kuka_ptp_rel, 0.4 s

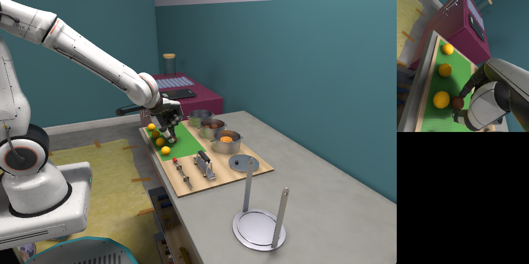R joints -10 -5 135 55 33 -129, 513 174 43, 34 -7 -94, 32 95 4, 15, tips 21 41 176, 22 92 178, 9 62 105, -14 57 94, -30 56 85. Torso joints 374. Base. Camera 348 -704 508, 27 85 -45, 95 -30 0

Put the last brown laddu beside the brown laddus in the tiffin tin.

GRIP(9.0)
SET_thumb({thumb_x 0.3, thumb_y 2.9, thumb_z -0.7})
SET_index({index_x 0.4, index_y -3.6, index_z -1.0})
SET_middle({middle_x 0.1, middle_y 0.0, middle_z -1.6})
SET_ring({ring_x 0.0, ring_y 0.5, ring_z -1.5})
SET_little({little_x -0.1, little_y 0.0, little_z -1.5})
